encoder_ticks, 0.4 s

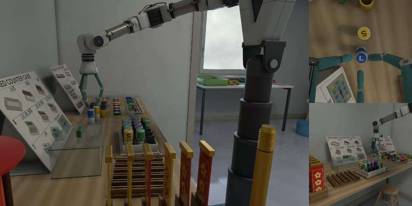R joints 75 41 -101 69 86 -67 -101, 655 -359 106, 0 0 -100, -66 75 0, 37, tips 0 -25 200, 21 13 199, -22 12 200. Torso joints 496. Base. Camera 618 742 349, -25 -95 -21, -97 25 2
2905,2517,903,2836,3029,1284,893,37,0,-25,200,21,13,199,-22,12,200,496,0,0,2048

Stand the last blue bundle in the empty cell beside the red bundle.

2900,2517,901,2836,3023,1292,897,39,0,-27,200,23,14,200,-24,13,200,496,0,0,2048
